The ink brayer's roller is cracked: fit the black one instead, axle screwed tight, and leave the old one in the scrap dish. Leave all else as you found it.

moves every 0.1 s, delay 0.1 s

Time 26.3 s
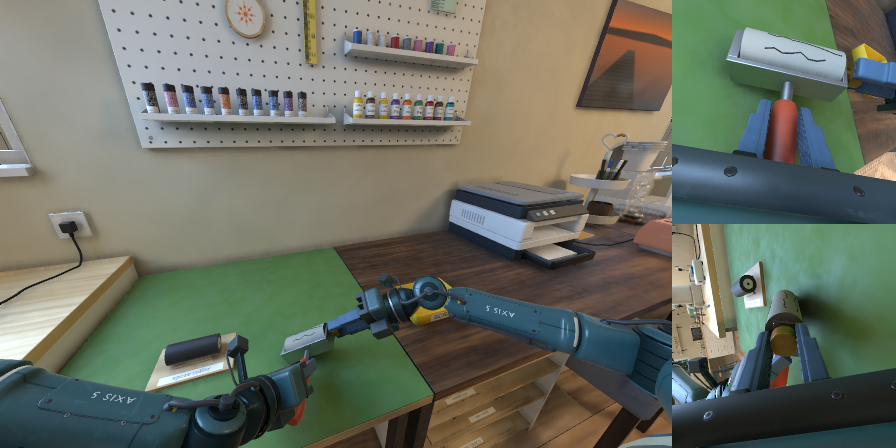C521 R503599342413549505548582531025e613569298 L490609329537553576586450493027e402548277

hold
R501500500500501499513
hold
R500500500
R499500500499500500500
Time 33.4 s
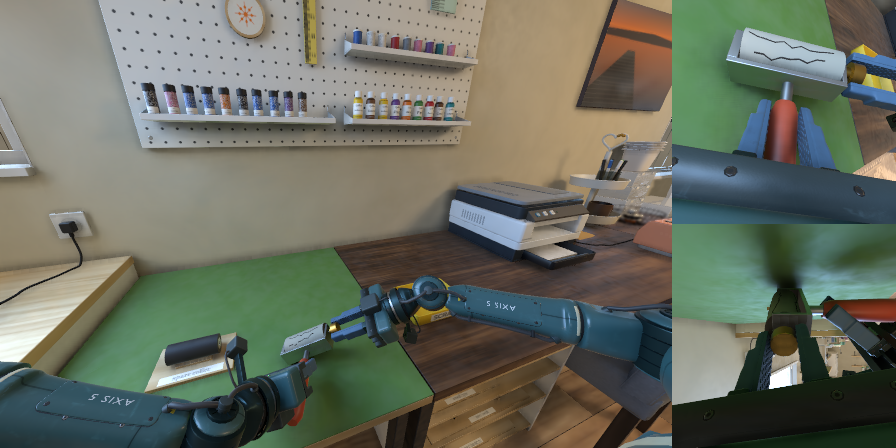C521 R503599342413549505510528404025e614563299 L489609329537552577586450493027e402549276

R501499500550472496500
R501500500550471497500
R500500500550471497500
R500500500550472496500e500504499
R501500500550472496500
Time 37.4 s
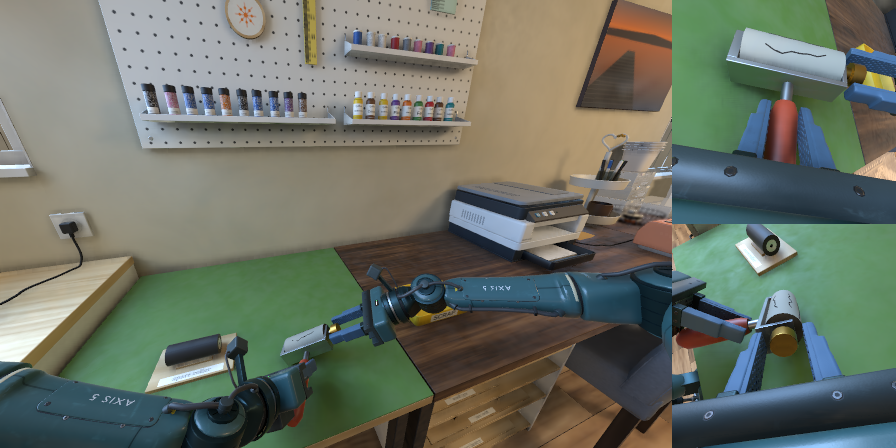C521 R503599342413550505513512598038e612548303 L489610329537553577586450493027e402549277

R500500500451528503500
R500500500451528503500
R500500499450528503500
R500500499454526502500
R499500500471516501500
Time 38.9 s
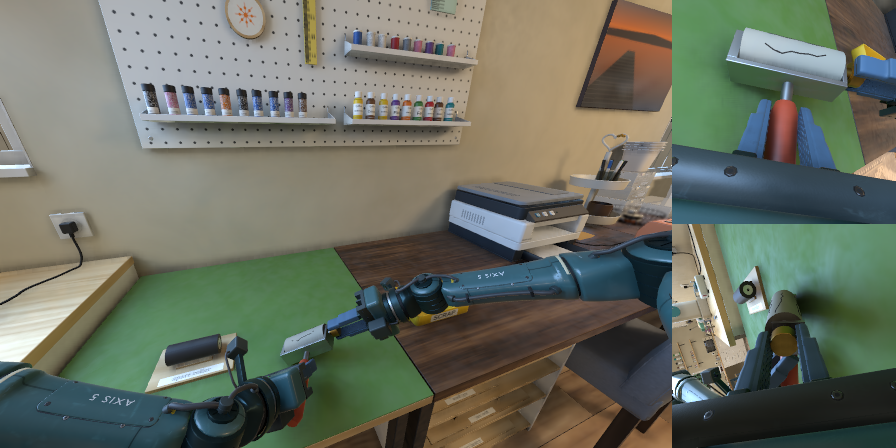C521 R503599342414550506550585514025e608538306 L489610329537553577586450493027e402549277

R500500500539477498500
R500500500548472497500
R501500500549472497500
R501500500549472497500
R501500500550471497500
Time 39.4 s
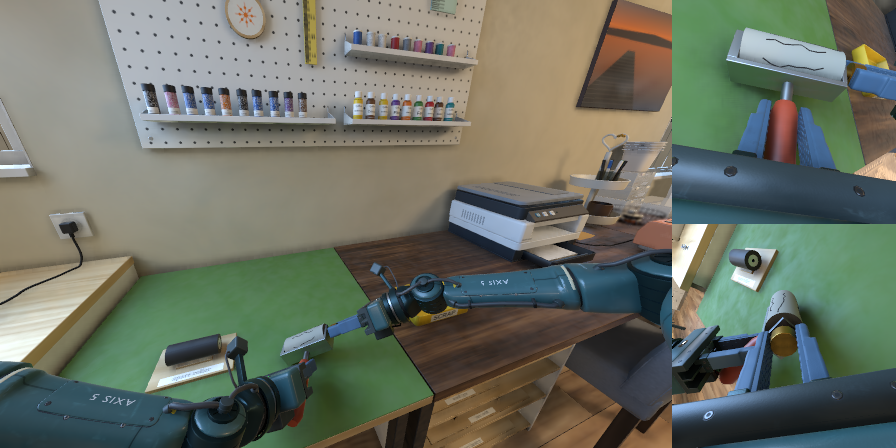C521 R503599342413550506530543585025e610544304 L489610329537553577586450493027e402549277

R501500500550471497500
R501500500549472497500
R501500500549472497500
R501500501550472497500
R501500501550472496500
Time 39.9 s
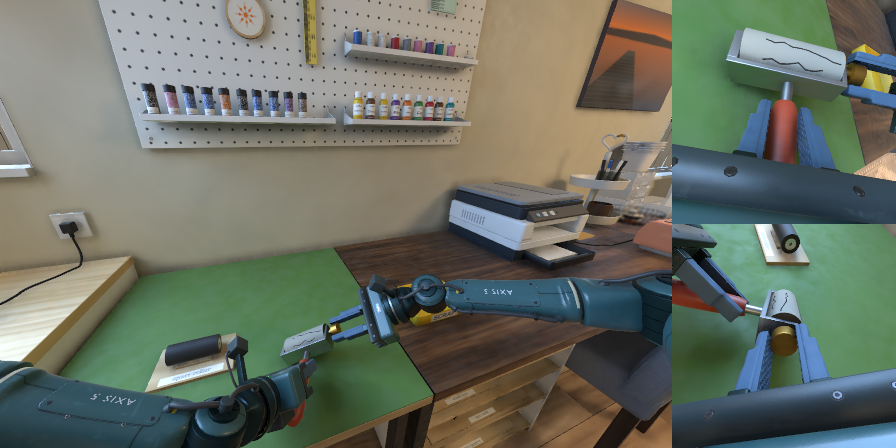C521 R503599342413549506479454586025e612551303 L489610329536553577586450494027e402549277

R501500501549472496500
R501500501549472497500
R501500501550472497500
R501500501550472496500
R501499501550472496500
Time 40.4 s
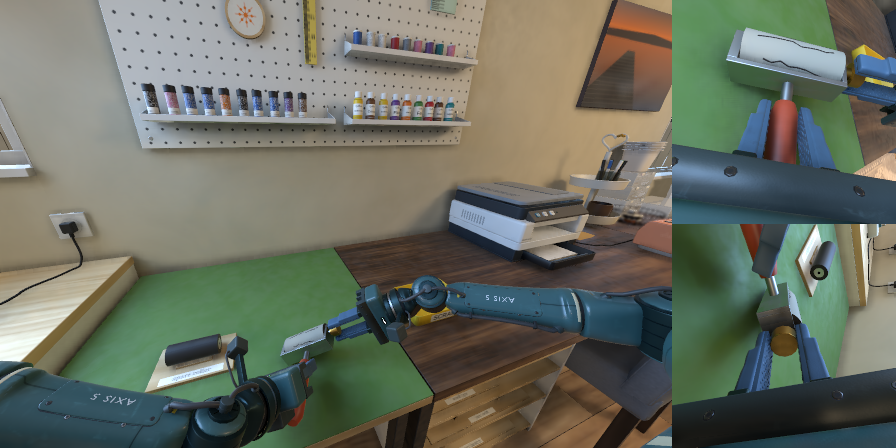C521 R503599342413549505451413496025e613557301 L489610329537553577586450494027e402549277

R501500501550472496500e502504498
R501500501550472497500
R501499501549472497500
R501499501550472496500
R501499501550472496500
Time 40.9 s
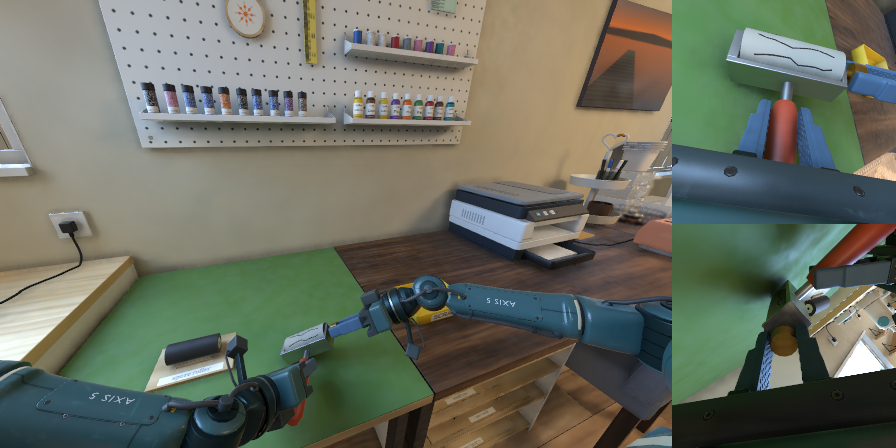C521 R503599342413550505474464411025e614560300 L489609329537553577586450493027e402549277

R501499501550472497500
R501499501550472497500
R501499501550472497500e500503499
R501499501550472497500
R501499501550472496500
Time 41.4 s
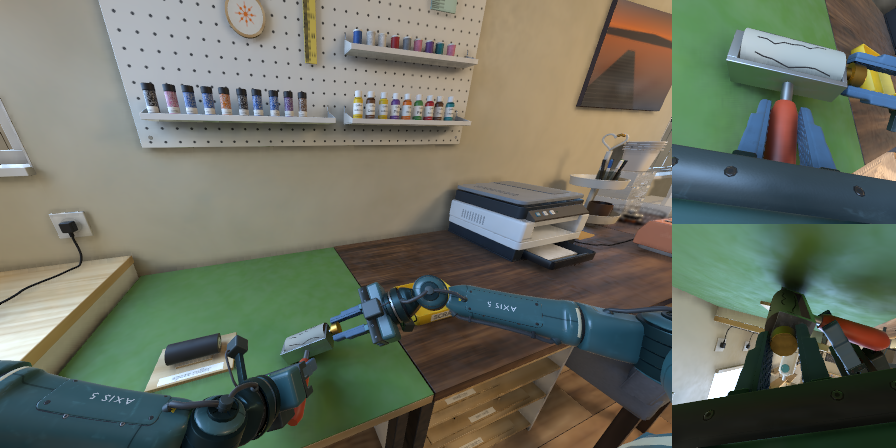C521 R503599342413549506525553419025e614564299 L489609329537553577586450493027e402549277

R501499501550472496500
R501499500549472496500
R502499500549471496500
R501498500546473497500
R502498500529484499500
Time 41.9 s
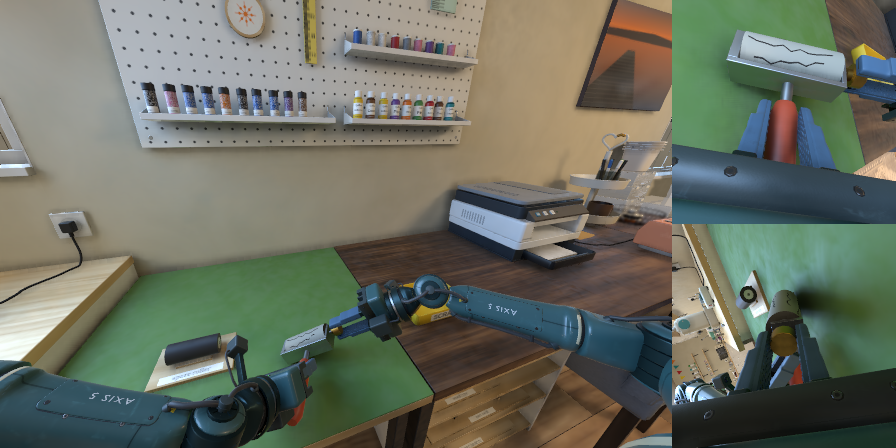C521 R504599342414550505551585512025e614567298 L489609329537553577586450493027e402548277

R502498500511494500500
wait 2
R500499500
hold
R500499500500500501515
hold
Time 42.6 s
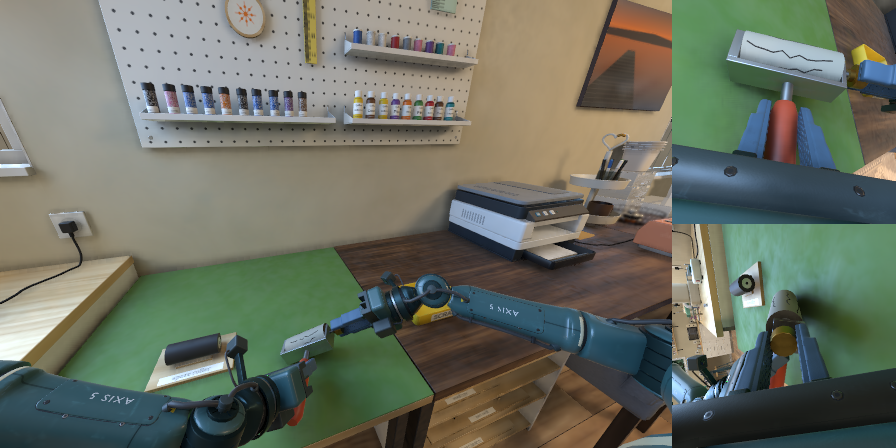C521 R504598342414550505549581531025e614568297 L489609329537553577586450493027e402549277

hold
hold
R501500499498502500500
R506497499488507500500
R511494499476513501500e507488496
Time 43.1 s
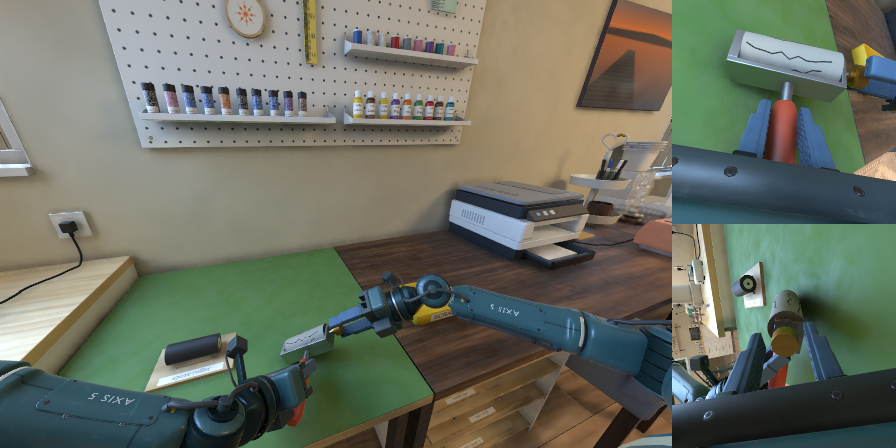C521 R505598342413550506549583527040e615567297 L489609329537553577586450493027e402548277

R512493499466519502500
R510494499460523503500 L500500500500500501500
R507496500458524503500 L499502500501500507500
R504497500458524503500 L498504500502500515500
R503499500458524502500 L498506500503500521500
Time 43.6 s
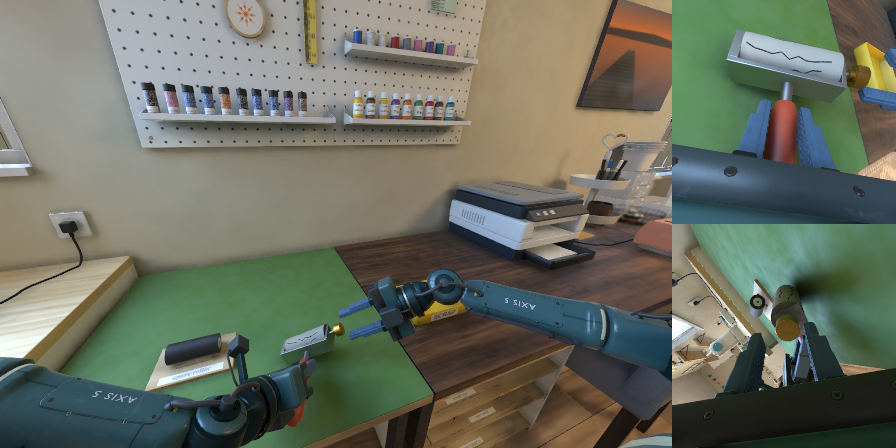C521 R510595342413550506543580459040e618563295 L489610329534554577589454493027e403547278

R502499500458524502500 L498507500504499524500
R502499500458524503500 L498508500504500523500
R502500500459523504500 L498508500503501520500
R502511499465520505500 L499507500502500512500
R501523499473515507500 L500506500502500504500
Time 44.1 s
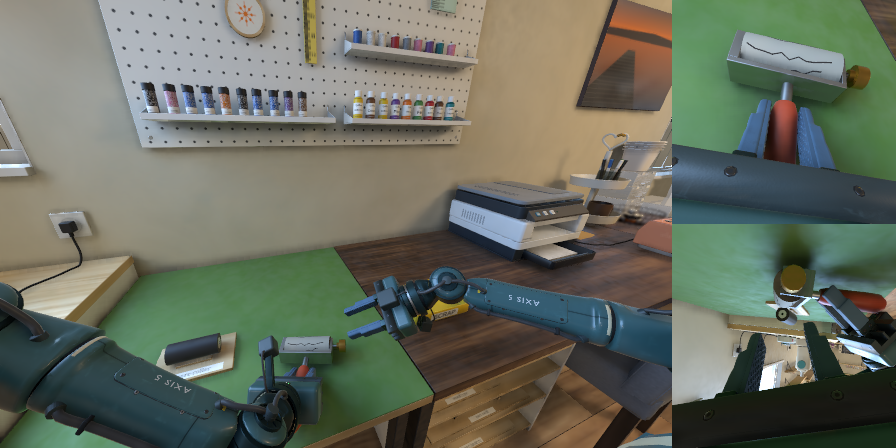C521 R511595342413549505508524403040e619561294 L488614329511560580599494491027e419540286

R501531498486508509500 L500505500
R500530498497502508500 L500501500
R500519499502500505500e498509499
R500506500
hold
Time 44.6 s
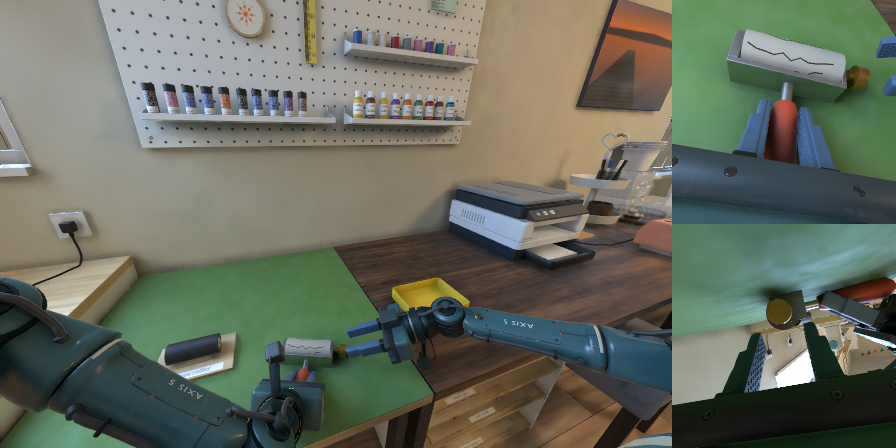C521 R511608341408539506493500400040e618567292 L488616329509559580600497491027e421542287

L500500499500500500500
R499502500
R496508499
R493515499
R489514500
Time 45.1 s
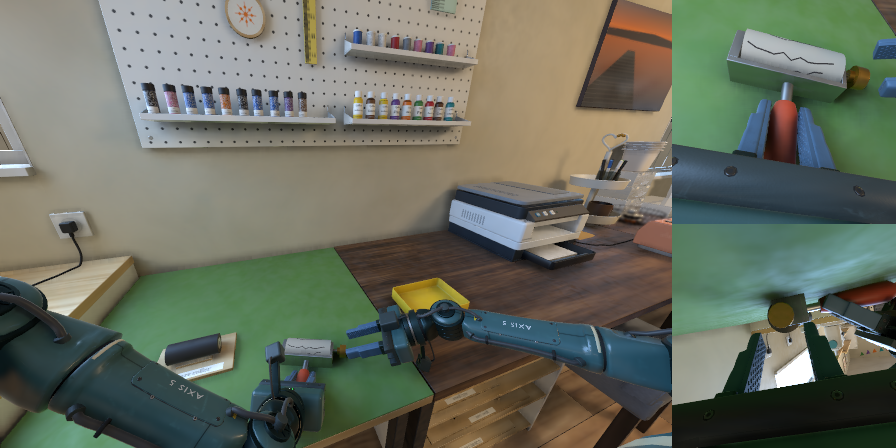C521 R511609341408539506493500400040e618567293 L488617329509559580600497491027e421542287

R488508501
R492503500
hold
hold
R500500500500500500460
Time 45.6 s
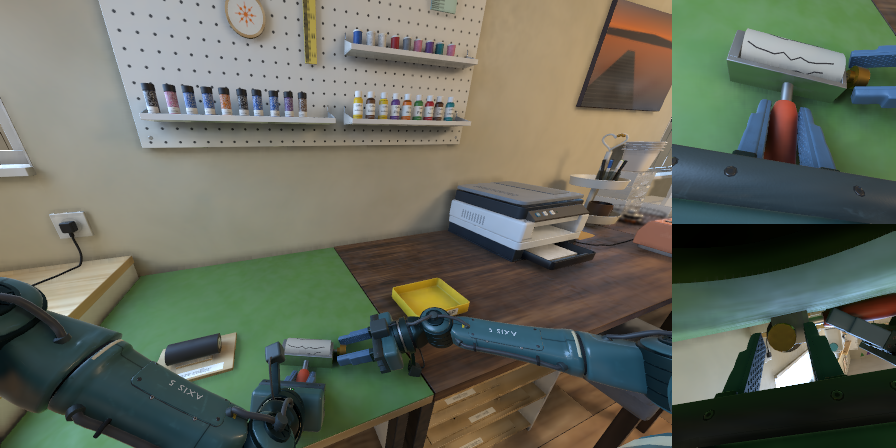C521 R506613341408539506493500400040e615571295 L488617329509559580600497491027e421542287

hold
hold
hold
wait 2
R501500500
R503500500
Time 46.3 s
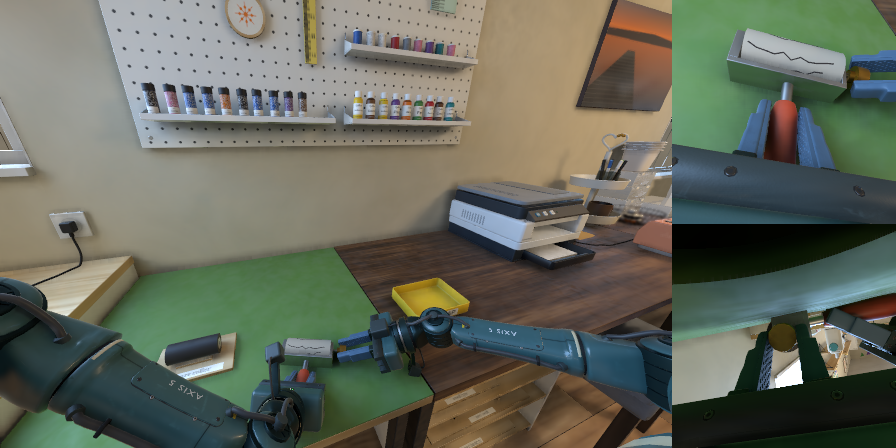C521 R506613341408539506493500400025e615571295 L488617329509559580600497491027e421542287

R507500499
R517500499
R527500498
R533500498
R535500497
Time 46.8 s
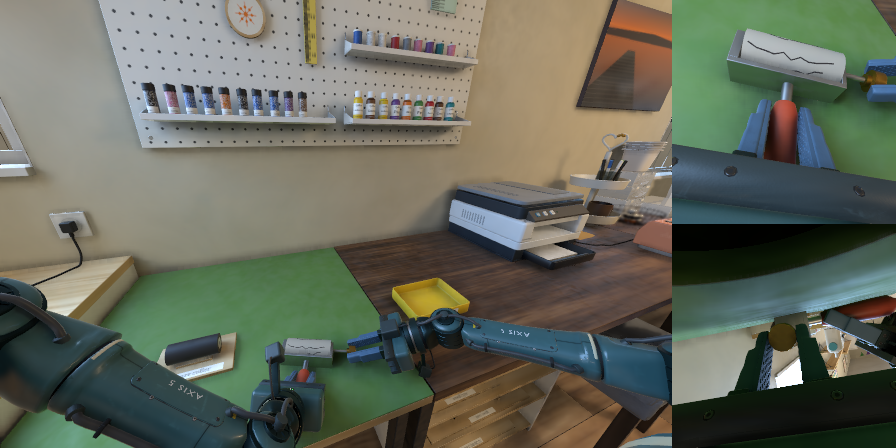C521 R513613341408539507493501400025e619569291 L488617329509559580600497491027e421542287

R537500498
R536500498500500499500
R531501498500500498500
R524502498500500497500
R516504499499500496500
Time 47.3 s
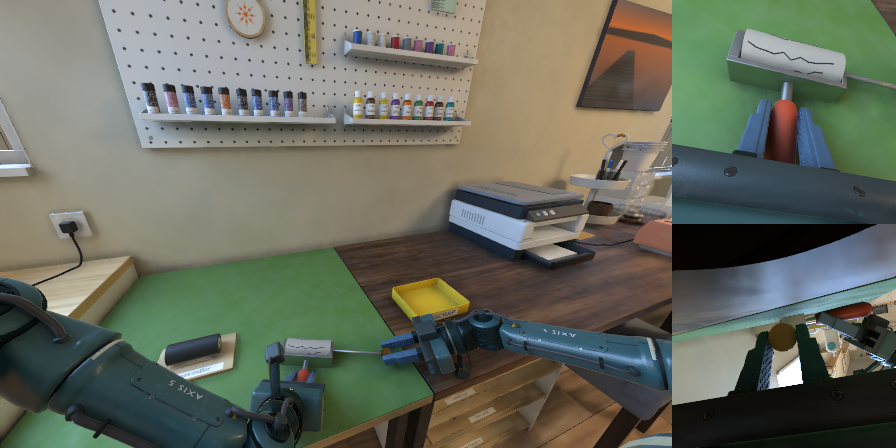C521 R532613339408539507493500400025e626561283 L488617329509559580600497491027e421542287

R510504500499500496500
R506504500500500496500
R504502500500500496500
R502501500
hold
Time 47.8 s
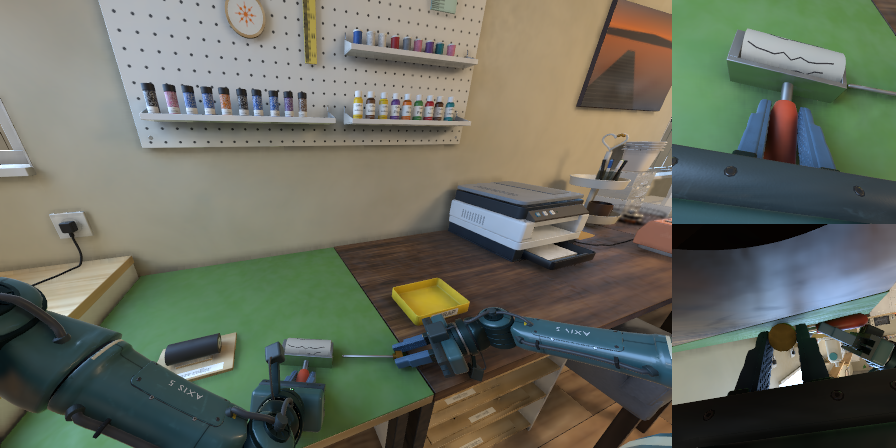C521 R538615339412546506493500400025e627559281 L488617329509559580600497491027e421542287

hold
R500499499500500500540 L500499500499500501540
R500498499500500500540 L500498501499500501540
R500498500500500500540 L500498500500500500540
R499495501500500500540 L500495500500500500540
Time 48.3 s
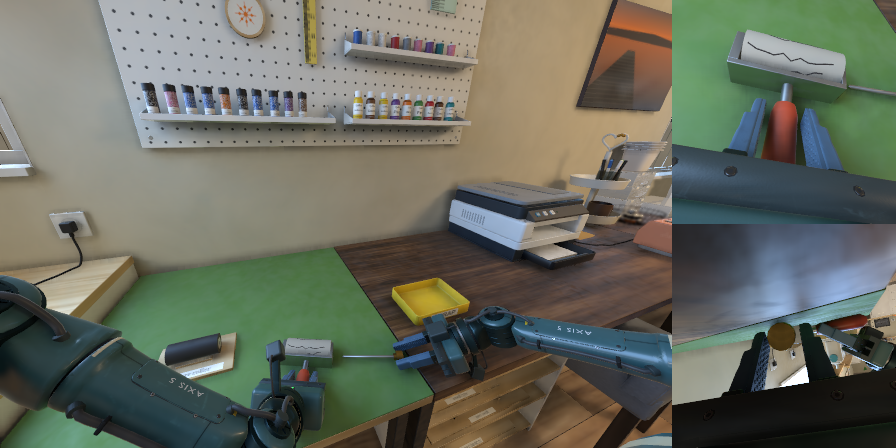C521 R538615339412547506493500400036e627558281 L488616329508559580600498491041e421541287

R497484501498502498540 L500484500500500500540e500485498
R493474501494504496540 L497473501499500500540
R487476501490508492540 L487472503495498499540
R481484501486512489538 L477476505490497498533
R479487502483514488500 L473479505487496498500
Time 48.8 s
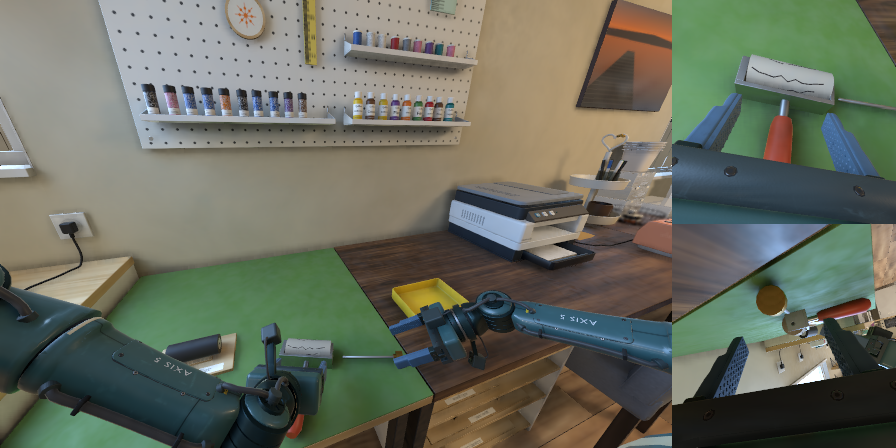C521 R535607339416553508486493401081e627556280 L485607330508562578600497492086e418533284

R478487502482515488500 L468482506485495498500
R477487502482516487500 L463485507483495498500
R475487501480517485500 L457488508481494497500
R472487502478520483500 L451491509478492497500
R469490503479524482500 L446495510477491498500
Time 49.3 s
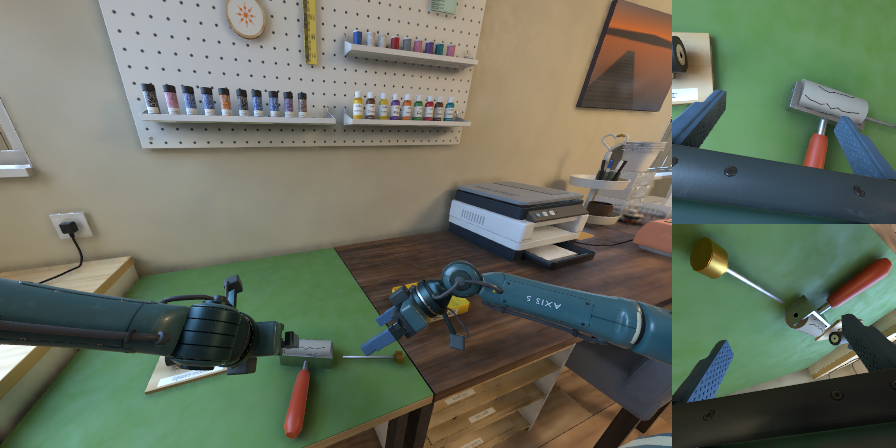C521 R522600340434575507456469416110e620560293 L467598334505581558600492503110e405519271

R466497502483527481500e453498546 L445500510476491499500
R465502502487529481500 L445504508476491500500
R465504502489530481500 L445504508476491500500
R465504501490530481500 L449503507478492500500
R464504501490530481500 L459503506482493500500
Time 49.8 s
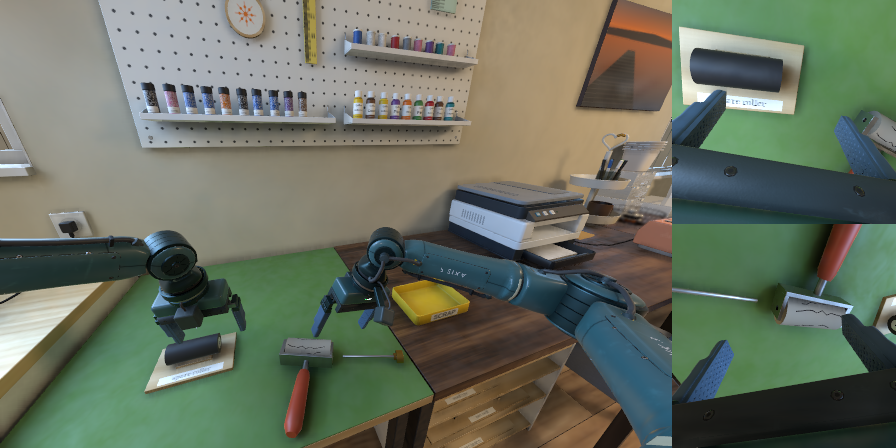C521 R505598342468594507413473460110e593559316 L437596339500598519597495523110e398523268

R467503500491527482500 L472502504488495500500
R473502499492522485500 L486501502
R482501499495516490500 Le503497502
R492500499498508496500 L500499500500500501500
hold
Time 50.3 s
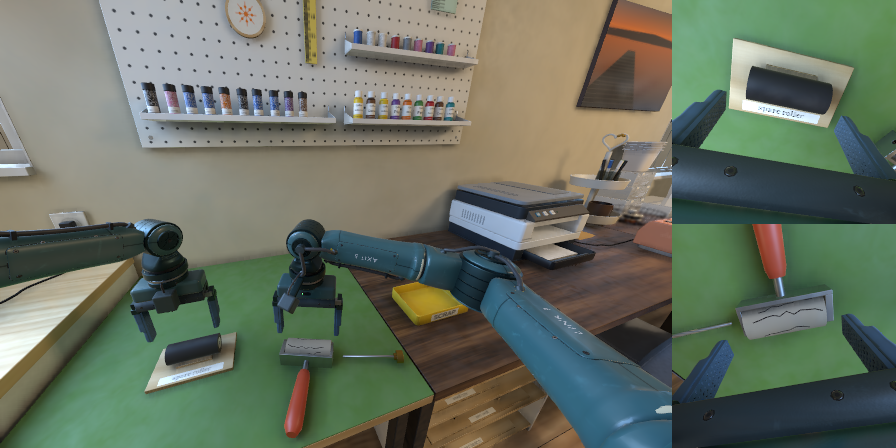C521 R490599342499600501400499505110e563555325 L425597341501600500595499531110e401527272

hold
hold
R501510501500500500496 L502509502
R502519502 L504517503
R502521503 L504520502
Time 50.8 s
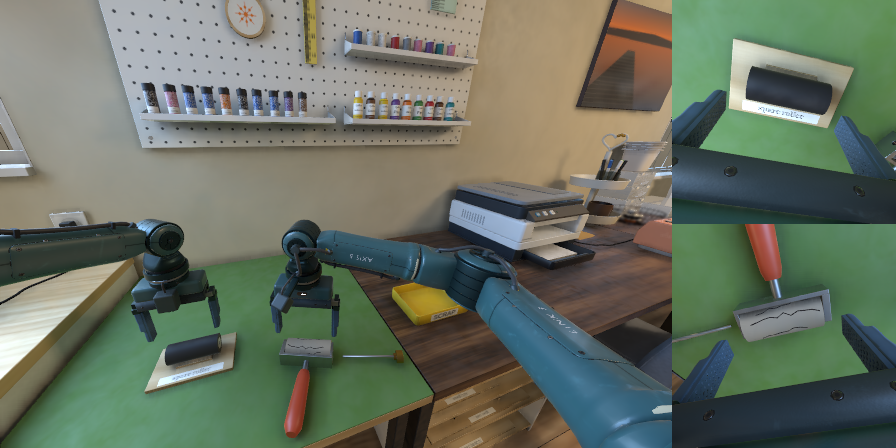C521 R489600342500600501400500507110e562556326 L425598341500600500595500531110e401527272

R501518502 L502518501
R501515500 L501514500
R501511500 L500511500
R500506500 L500506500
hold
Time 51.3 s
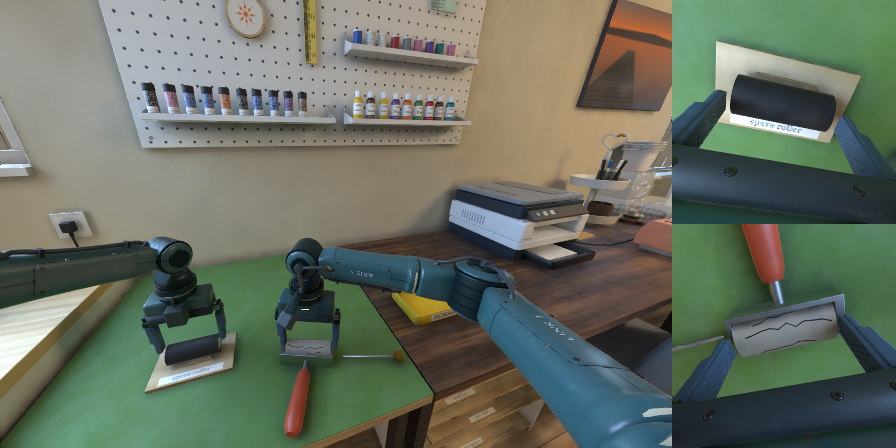C521 R490609343500600500400500507106e563560325 L426607342500600500595500531110e401532274

hold
hold
R500500500500500500460 L500500500500500500460
R500500500500500500460 L500500500500500500460
R500500500500500500460 L500500500500500500460
R500500500500500500490 L500500500500500500460
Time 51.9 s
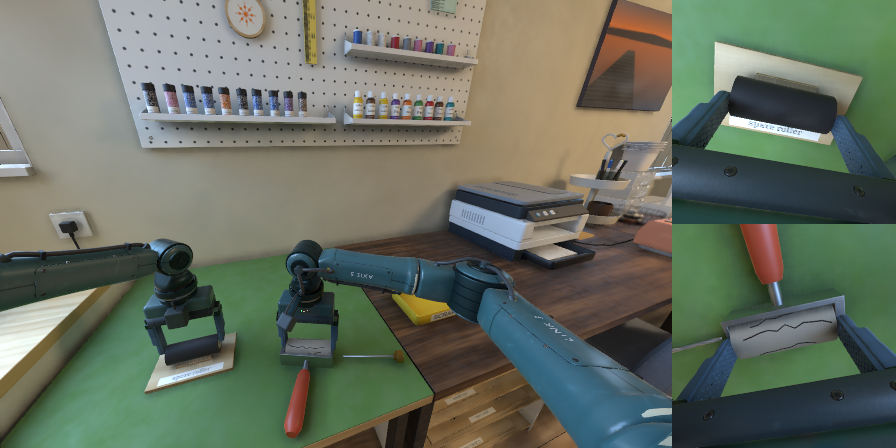C521 R490610343500600500400500507100e563560325 L426608342500600500595500531100e401532274

R500500500500500500490 L500500500500500500490
R500500500500500500490 L500500500500500500490
L500500500500500500490
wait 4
R500494500
R500487500 L500498500
R500479500 L500487500
R500474500 L503476499e501486497
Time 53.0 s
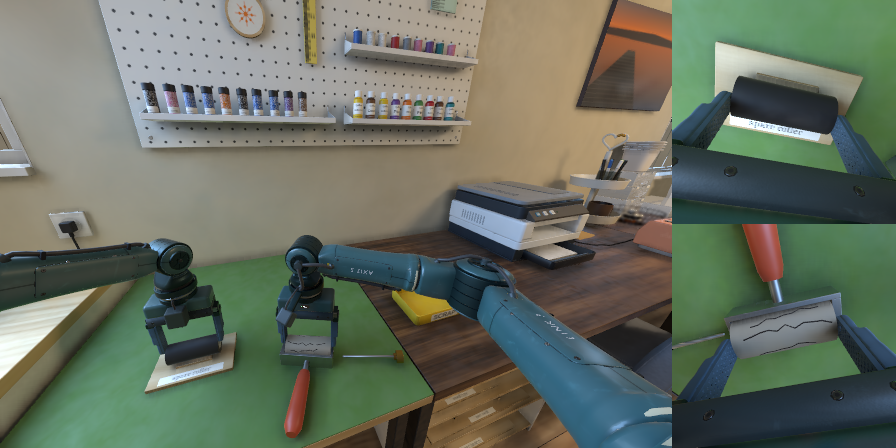C521 R490606343500600500400500507100e563559325 L426607342500600500595500531100e401532274

R500472500 L519473498500503500500e507482499
R502475501 L537477495500507500500e512485504
R516486508500498500500 L551487493500510500500e517489508
R532495516501496500500 L559496492500511500500e522493512
R544501522501494500500 L563501492500512500500e526497515
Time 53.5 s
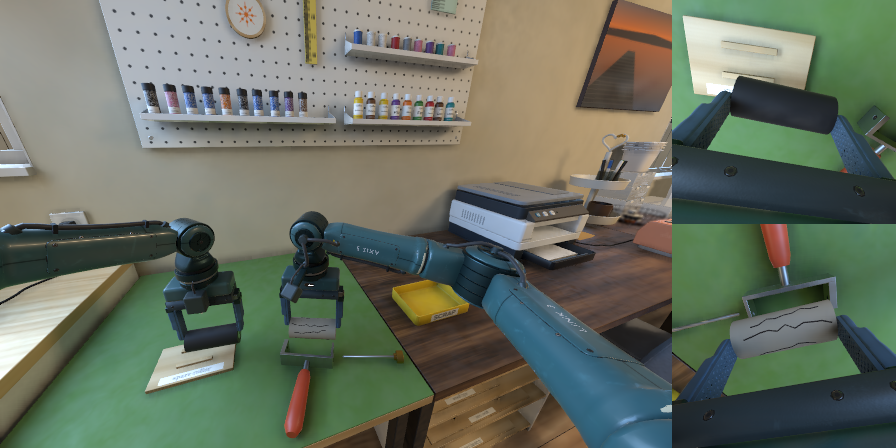C521 R495596345500600501400500505100e565553326 L443597339500600500598500520100e406525275

R551502526502493500500 L563501492500512499500e529497515
R553501527502493500500 L562501491500512499500e532498515
R554501527502493500500 L561501491500511500500e535500515
R554502527502493500500 L552501492500510500500e532501512
R554502526502493500500 L540501495500508499500e525502509
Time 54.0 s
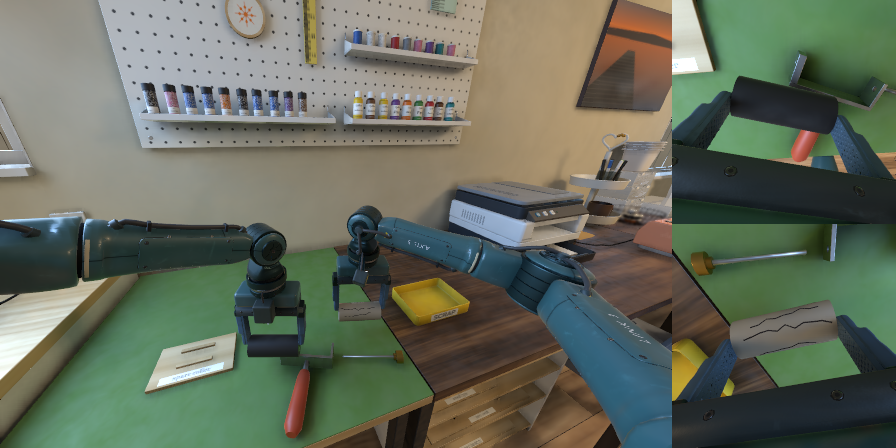C521 R522597359499600503400499492100e585553321 L476598334499600500600501498100e423524283

R553501526502493500500 L522500497
R553501527502493500500 L507499499500501500500
R553501527502493499500 L500499500
R553501526502493499500
R553501526502493500500
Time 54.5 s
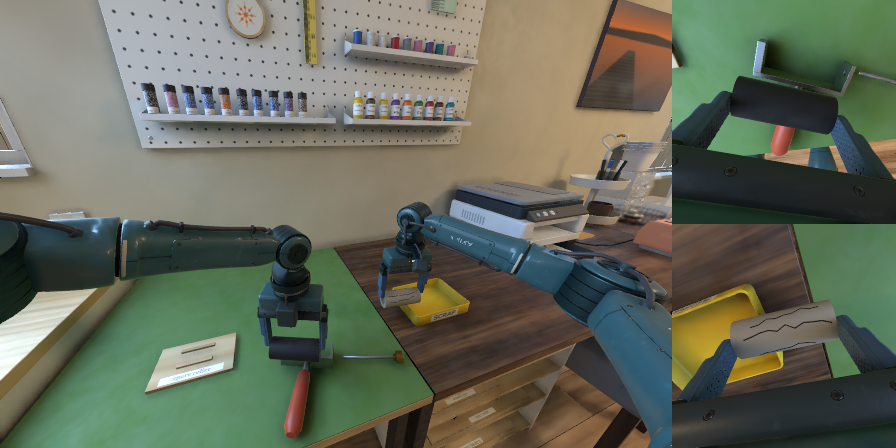C521 R551598373499600506402500479100e599553313 L484598333500600500600500493100e430525285

R552501526502493500500
R544501522502494500500
R534500516501496500500
R519500509501497500500
hold
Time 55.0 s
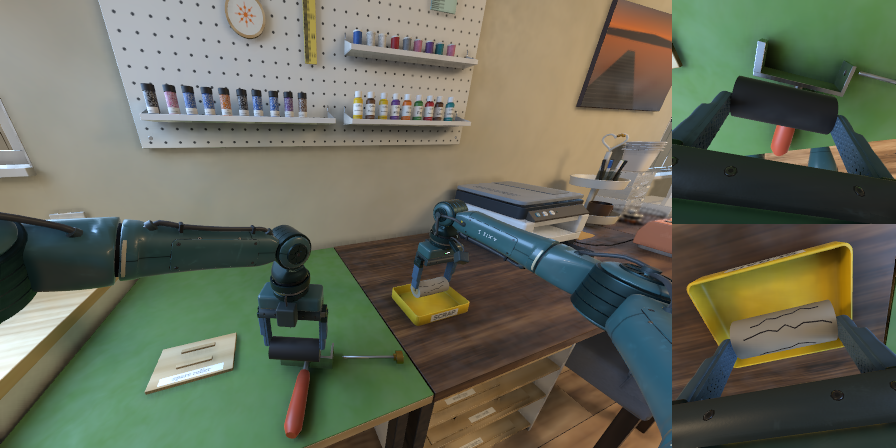C521 R574598384497600508405500469100e603553311 L484598333500600500600500493100e430525285

hold
hold
R500511500500501500500 L504501510500500502500
R500521500 L508503520501501505500
R500524501 L510504524501501507500
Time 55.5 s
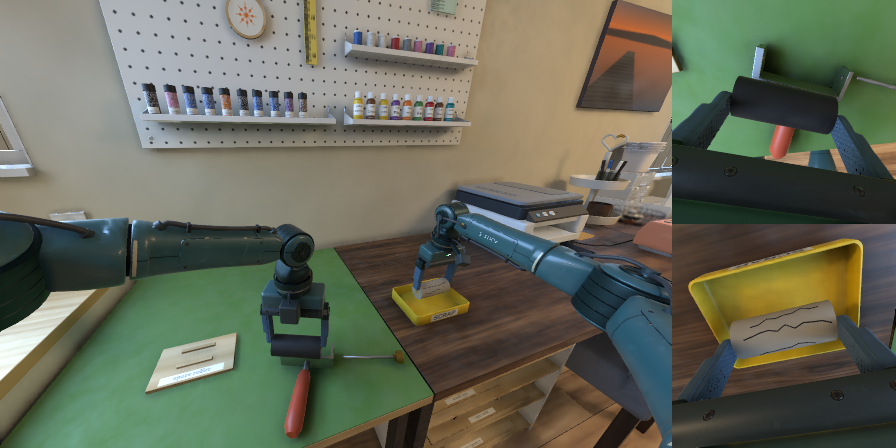C521 R575602385497600509405500469100e603553311 L485599336498600500600502493100e432525286

R500517500 L509504521501501506500
R500511500 L507506513500500504500
R500507500 L504509506500500502500
L505507502
L507504500501500499500
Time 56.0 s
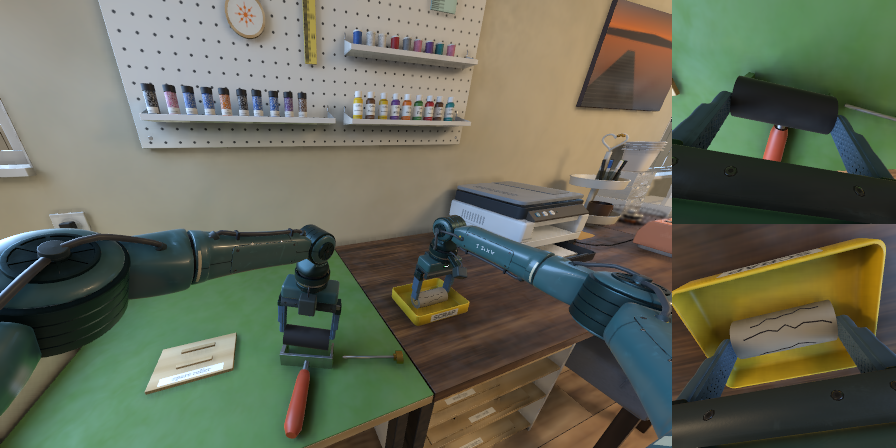C521 R575609385497600509405500469100e603556310 L489602344490599500599510492100e445532290

L504505499500500496500
L499508499499500492500
L497511499499500492500e486504500
L498513498500500495500
L499512498
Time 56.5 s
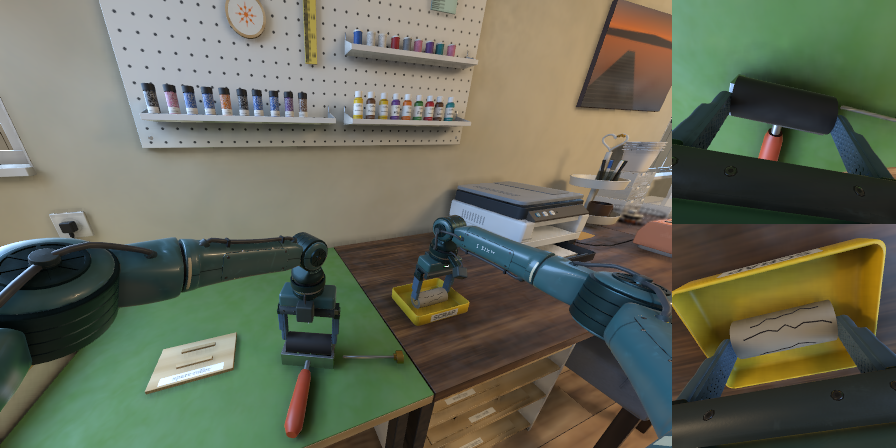C521 R575609385497600509405500469100e603556310 L490607343499600500600501492100e442534290

L499511499
L500506500
hold
hold
R500502500500500499510
hold
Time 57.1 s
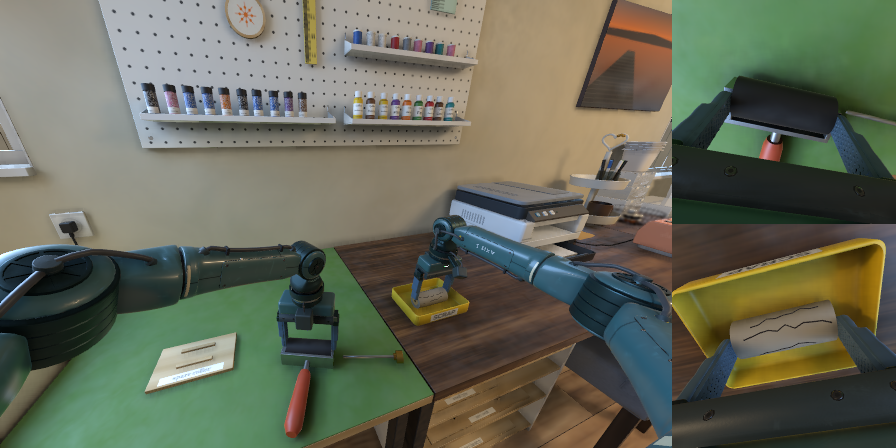C521 R575609385497600509405500469100e603556310 L490610343500600500600500492100e440536290

hold
hold
R499490498501499501500
R496475496502497503500
R490473488506491508500
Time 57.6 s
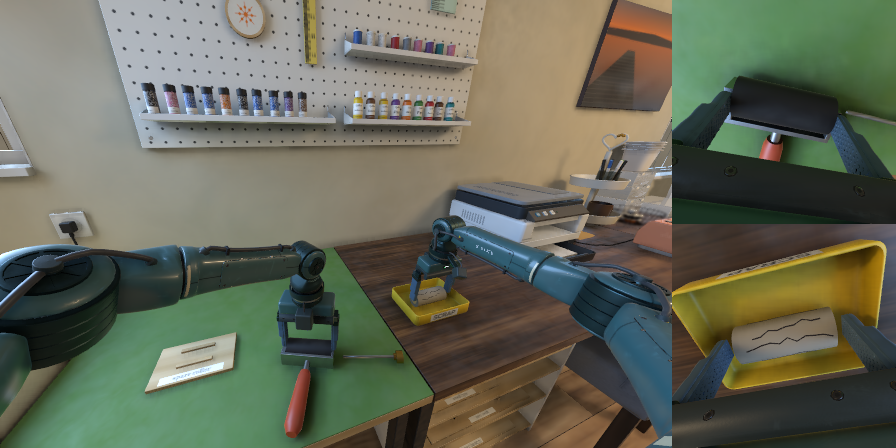C521 R575608385497600509405500468110e604556310 L490610343500600500600500492100e441536290

R481486476511482514500
R475497467515475519500
R472500463516473520500
R472499461516473521500
R472500461515473521500
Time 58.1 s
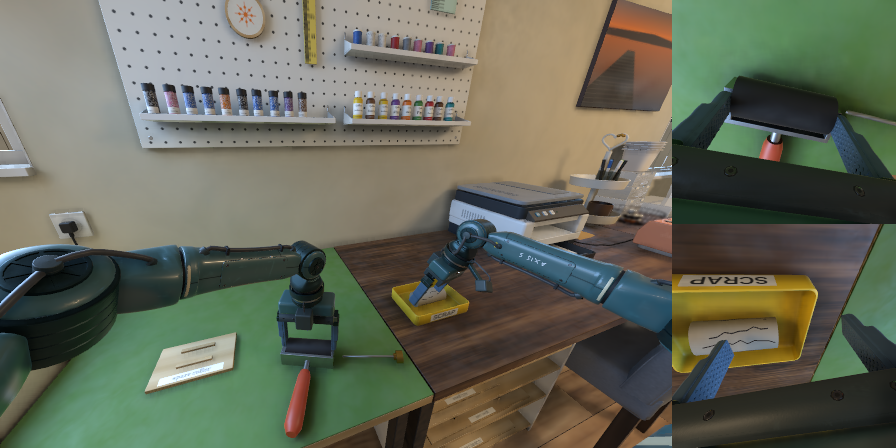C521 R564601371466591523423487437110e619555294 L490610343500600500600500492100e440536290

R472500460515473521500
R472500459516473521500
R473499459516473521500
R474499458516473521500
R479506465513478518500
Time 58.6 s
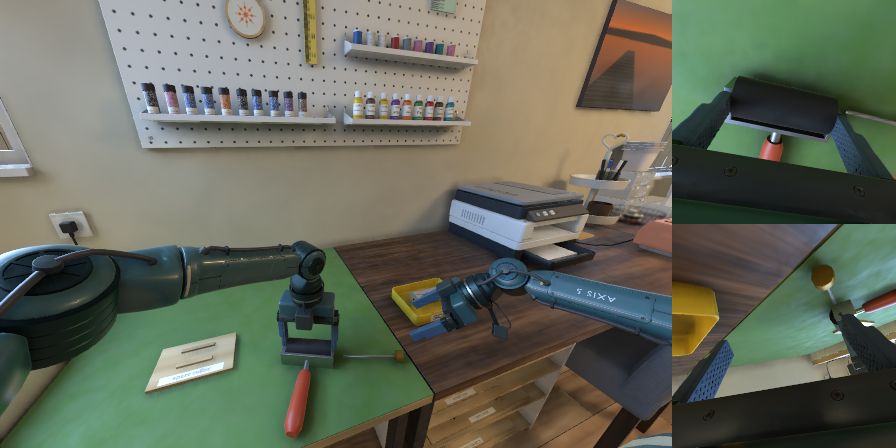C521 R549601349425564517469490405110e629551278 L490610343500600500600500492100e440536290

R487518479508487511500
R493520490504493506500
R498511496
R500503499
hold
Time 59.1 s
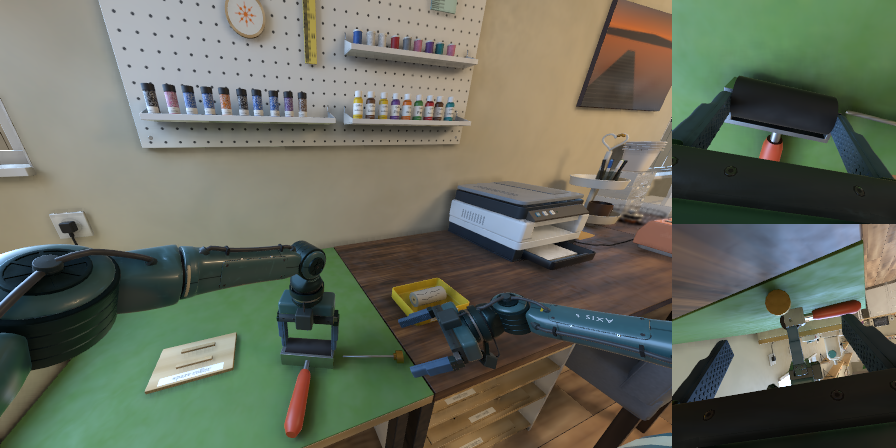C521 R542607339412546506493500400110e629552278 L490610343500600500600500492100e440536290

hold
R498505500500500500460
R495510500500500500460
R493514500500500500460
R493516500500500500460
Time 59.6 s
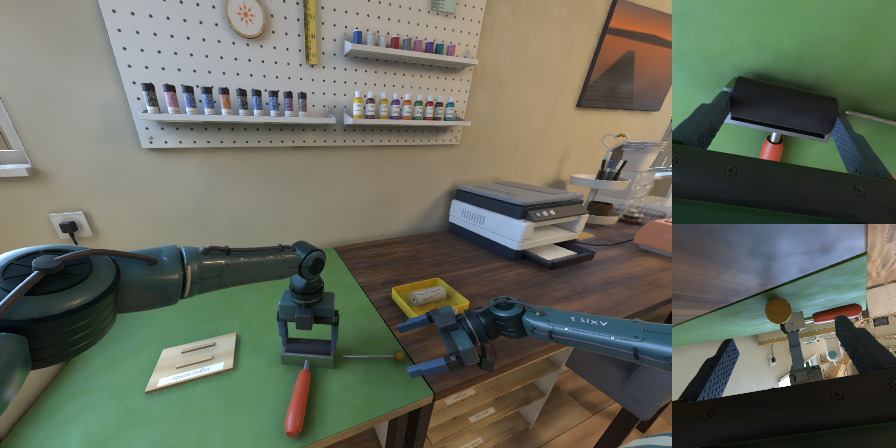C521 R541610339412546506493500400093e628554279 L490610343500600500600500492100e440536290

R494515501500500500460
R495511501500500500461
R497505500
hold
R500500500
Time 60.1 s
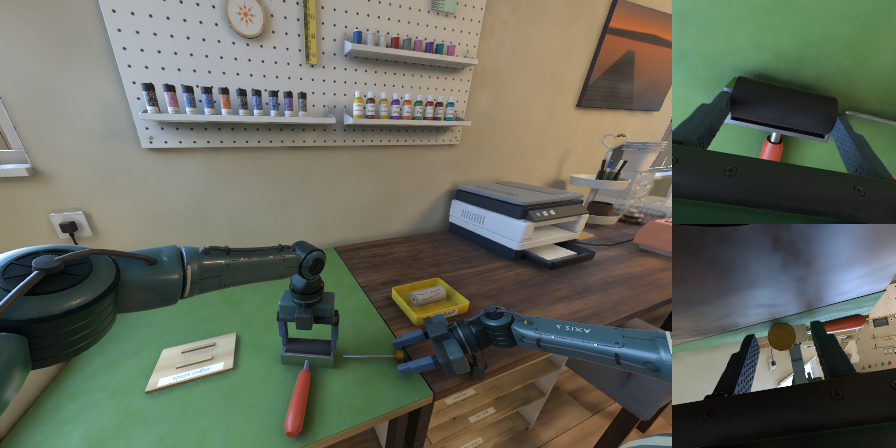C521 R538615339412546506493500400048e627557281 L490610343500600500600500492100e441536290

hold
R500500500500500500460
hold
hold
hold
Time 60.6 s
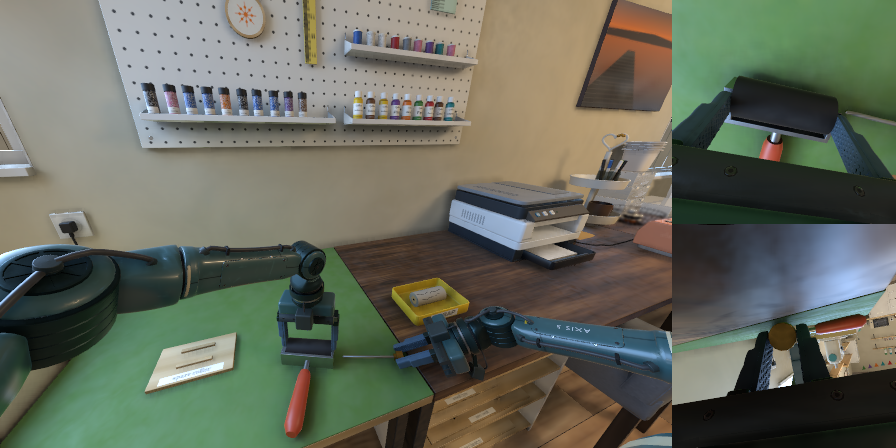C521 R538615339412546506493500400025e627557281 L490610343500600500600500492100e441536290

hold
hold
R500499499500500502500
R499497498500501504500
R497494498501502505500
R495494498501502506500
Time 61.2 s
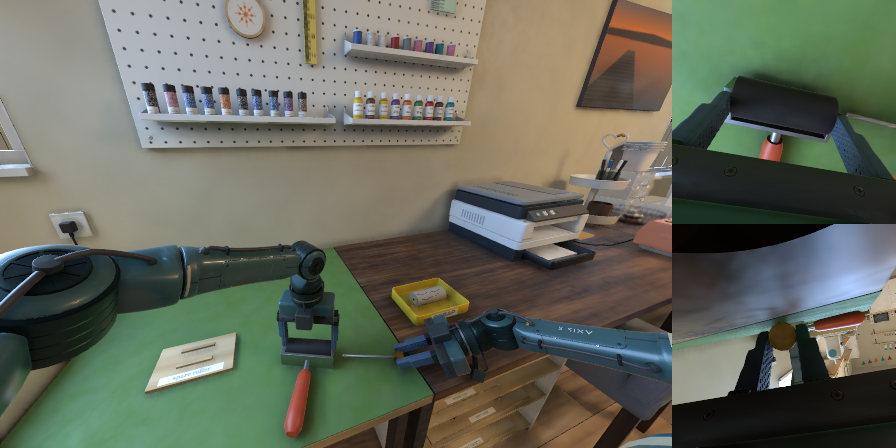C521 R538614338410543507492500400025e627557281 L490610343500600500600500492100e440536290

R493496499
R492499500500500502500
hold
hold
hold
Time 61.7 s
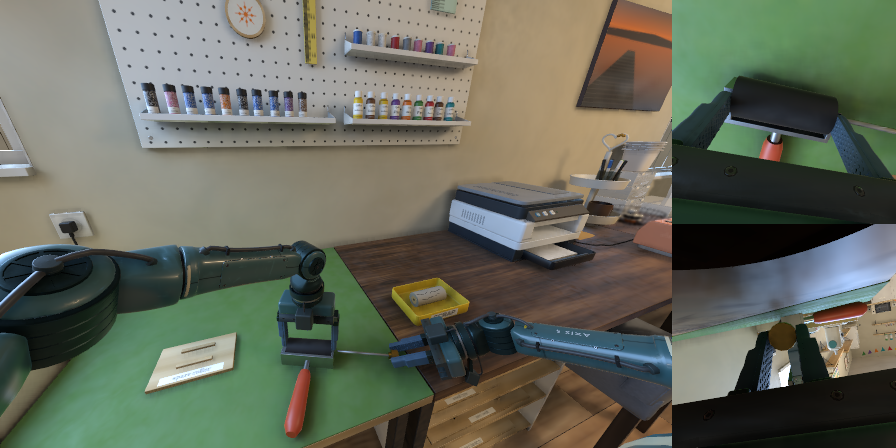C521 R535613338408539508491500400025e627558281 L490610343500600500600500492100e440536290

hold
R497500500
R495499501e499499503
R493499501e498498505
R492499501e497502505
R491500500e497503505
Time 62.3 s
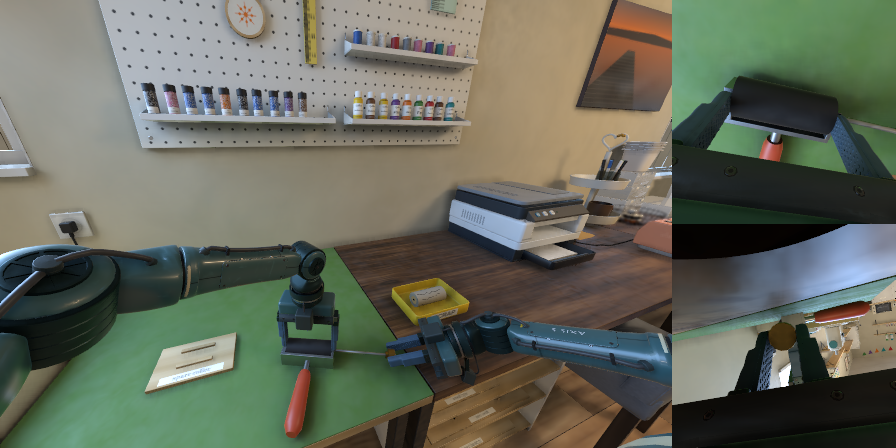C521 R533613338408539508491500400025e626557282 L490610343500600500600500492100e441536290

R492500500e498503503
hold
hold
hold
R491500501
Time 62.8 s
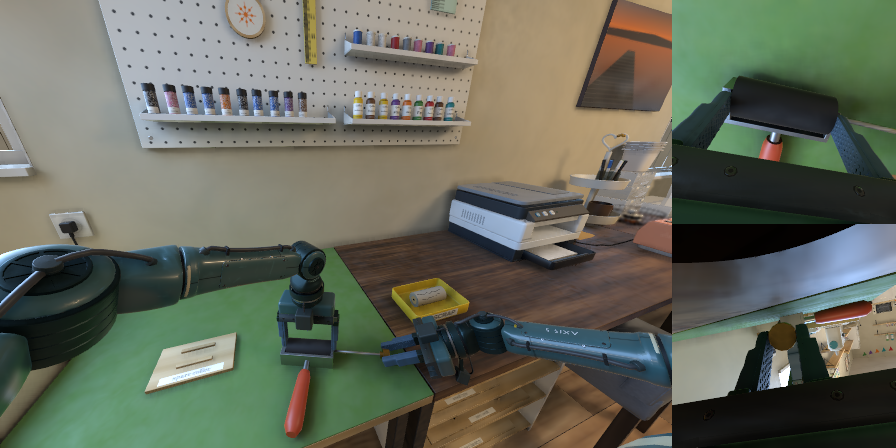C521 R530613338408539509491500400025e625559284 L490610343500600500600500492100e440536290

R483500502
R477500502
R474499502
R472499502
R473500502
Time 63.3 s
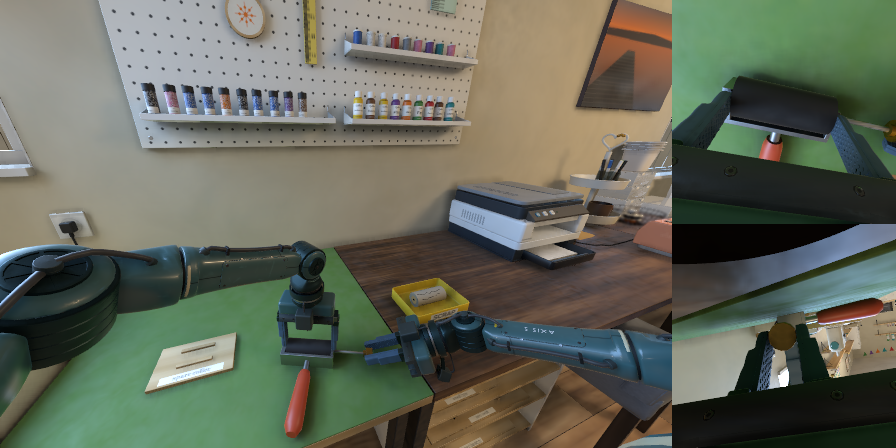C521 R520613339408539509491500400025e622562288 L490610343500600500600500492100e440536290

R474500502
R475499502
R482499502
R489499501
R493500501
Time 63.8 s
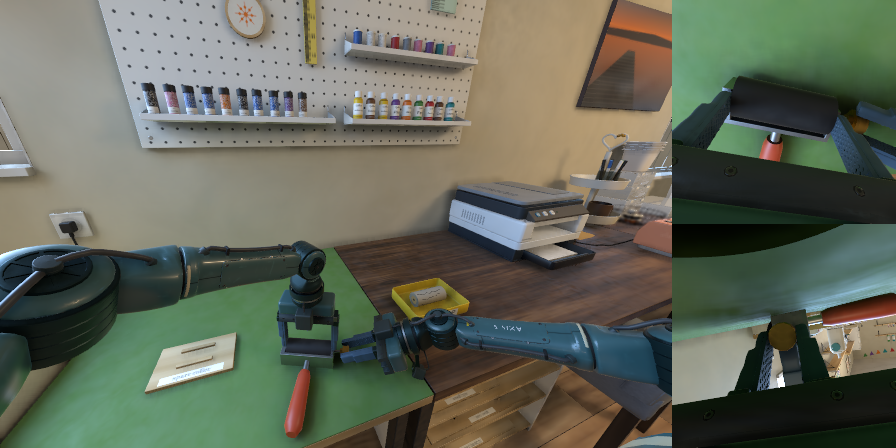C521 R508613341408539508491501400025e616566296 L490610343500600500600500491100e441536290

R493500500
R494500500
R496499500
R497499500
hold
